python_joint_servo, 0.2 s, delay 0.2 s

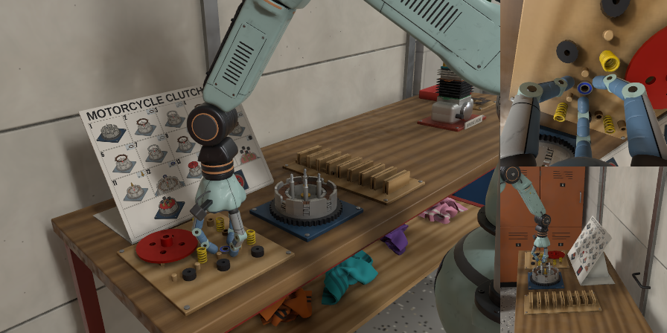R joints -28 40 103 -4 32 34, 426 239 863, -1 0 -100, 100 -4 -1, 31, tips 0 -24 146, 20 11 146, -20 11 146. Torso joints 306. Base. Camera -214 694 1334, 72 -59 -37, -65 -75 -6
arm.servo_j([-0.493, 0.707, 1.805, -0.077, 0.559, 0.596])
arm.gripper.move(0.031)
arm.move_thumb(0.000, -0.024, 0.146)
arm.move_index(0.020, 0.011, 0.146)
arm.move_middle(-0.020, 0.011, 0.146)
torso.move(0.306)
base.move(0.000, 0.000, 0.000)

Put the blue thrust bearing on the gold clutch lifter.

arm.servo_j([-0.493, 0.709, 1.804, -0.074, 0.559, 0.593])
arm.gripper.move(0.022)
arm.move_thumb(0.000, -0.020, 0.146)
arm.move_index(0.016, 0.009, 0.146)
arm.move_middle(-0.016, 0.009, 0.146)
